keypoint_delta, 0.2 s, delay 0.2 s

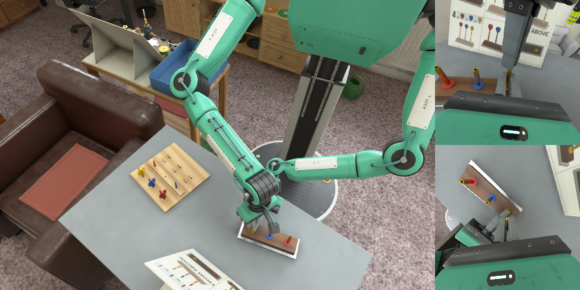R 114 906 382, 1 100 -2, -85 0 -53, 6. L 113 953 384, -46 26 -85, -88 1 48, 8. Base. Camera 1012, 0 80 60, 100 0 0

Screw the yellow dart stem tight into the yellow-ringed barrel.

R499501502494500482500500523 L501500498507501497494501504 B500500500
